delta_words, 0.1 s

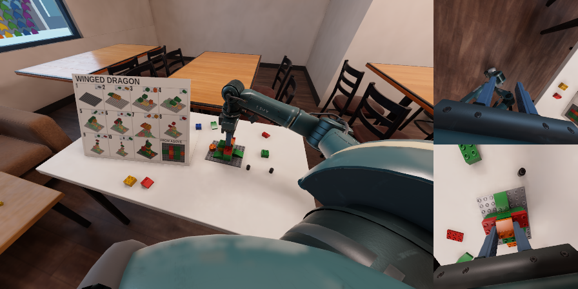R 54 419 468, 0 100 -1, -29 -1 -96, 30. L -431 258 -10, 0 100 0, 10 0 100, 40. Base. Head -30 44. Camera 505, 0 69 72, 100 0 0

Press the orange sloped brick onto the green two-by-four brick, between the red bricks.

R down 5 close 30 L right 0 B500500500 E500500
